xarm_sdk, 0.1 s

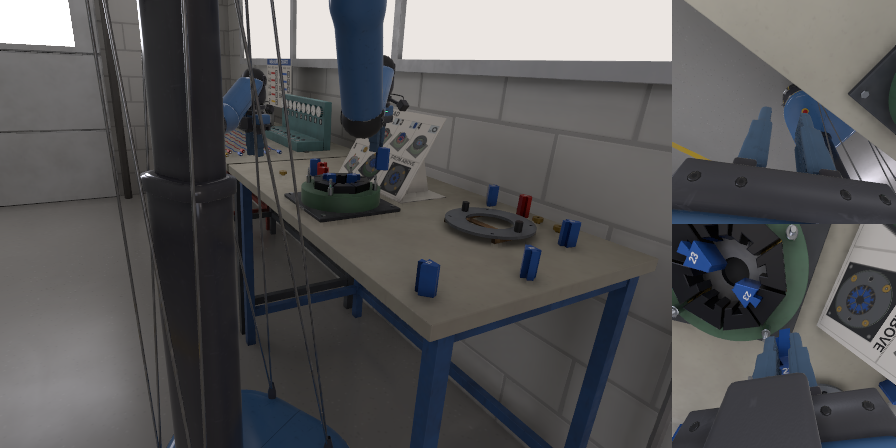R 536 -41 180, 1 1 -100, 100 -3 1, 14. L 410 335 131, 0 0 -100, -4 -100 0, 28. Base. Camera -624 -652 402, 79 51 -34, 55 -83 4
right.set_servo_cartesian([535.7, -40.9, 179.6, 179.4, -0.4, 88.0])
right.set_gripper_position(131)
left.set_servo_cartesian([409.6, 335.1, 131.0, -180.0, 0.0, -2.3])
left.set_gripper_position(257)
base.move(0.0, 0.0, 0.0)

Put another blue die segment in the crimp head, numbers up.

right.set_servo_cartesian([535.6, 13.7, 180.3, 179.9, -0.4, 64.9])
right.set_gripper_position(67)
left.set_servo_cartesian([408.9, 335.3, 131.1, -180.0, 0.0, -2.3])
base.move(0.0, 0.1, 0.0)
